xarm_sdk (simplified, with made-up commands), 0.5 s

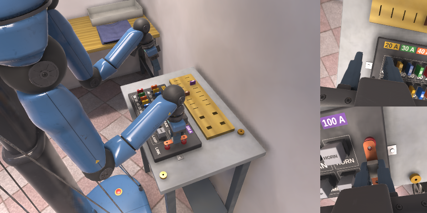R 397 -89 76, 0 0 -100, 0 -100 0, 18. L 466 330 147, 21 0 -98, 0 -100 0, 40. Base. Camera 188 -635 806, 20 70 -69, 94 -34 -7
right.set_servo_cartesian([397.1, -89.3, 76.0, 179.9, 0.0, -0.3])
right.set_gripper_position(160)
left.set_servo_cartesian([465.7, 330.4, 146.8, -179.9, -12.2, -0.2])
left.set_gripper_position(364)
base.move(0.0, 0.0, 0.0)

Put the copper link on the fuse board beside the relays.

right.set_servo_cartesian([396.7, -89.1, 66.1, 179.9, 0.0, -0.2])
right.set_gripper_position(1)
left.set_servo_cartesian([465.6, 330.3, 146.8, -179.9, -12.2, -0.2])
